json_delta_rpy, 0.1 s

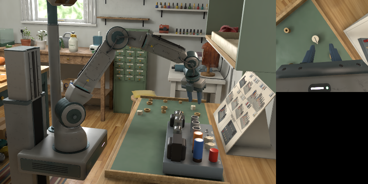R 601 282 70, 17 30 -94, 87 -49 0, 40. Base. Camera 545 -1118 496, -16 95 -28, 98 17 4

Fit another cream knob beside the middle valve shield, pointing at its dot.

{"arm": {"position": {"x": -0.8, "y": 10.9, "z": -3.7}, "rotation": {"roll": 0.1, "pitch": 0.0, "yaw": 2.1}}}
